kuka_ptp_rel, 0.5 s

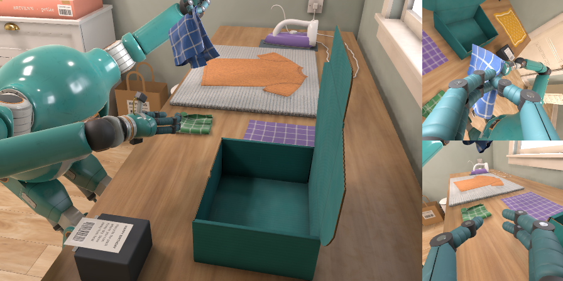R joints 117 94 -73 126 160 -23 27, 485 -44 917, 16 95 -25, 99 -17 0, 30, tips 0 -24 145, 12 23 146, -12 23 146. L joints 153 76 -56 87 -53 87 -48, 490 104 1164, 27 -70 -66, -48 -69 54, 0, tips 0 5 144, 12 -3 146, -12 -4 147. Torso joints 228. Base. Camera 953 -783 1382, -36 77 -53, 91 42 0

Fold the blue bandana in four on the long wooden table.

R: PTP_REL {A1 0.02, A2 -0.09, A3 -0.16, A4 0.16, A5 0.05, A6 0.52, A7 0.17}
R: GRIP(30.3)
L: PTP_REL {A1 -0.10, A2 -0.08, A3 0.22, A4 -0.31, A5 0.20, A6 0.06, A7 -0.64}
